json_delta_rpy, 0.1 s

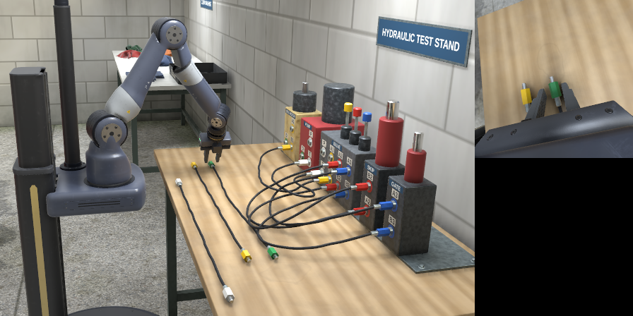R 442 200 35, -2 50 -87, 100 4 0, 33. Base. Camera 45 -1804 694, 23 92 -30, 97 -23 2

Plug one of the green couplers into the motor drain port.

{"arm": {"position": {"x": -0.1, "y": 0.8, "z": -6.3}}}
